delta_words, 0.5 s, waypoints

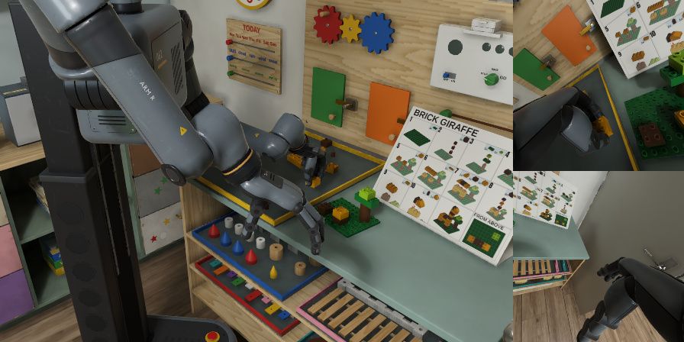R 36 478 673, 0 100 0, 99 0 -12, 96, tips 17 -13 122, 29 106 123, 6 107 125, -18 107 121. L 164 687 1252, 3 100 0, -63 2 -78, 25, tips 16 -24 123, 25 -65 125, 6 -66 124, -13 -41 57. Base. Camera 1464, -1 47 89, 100 1 0

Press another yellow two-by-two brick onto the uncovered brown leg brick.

R right 0t500500500 L right 31 up 2 near 70 cw 14 close 15t507459482i498522491m500520491r500498499 B500500500
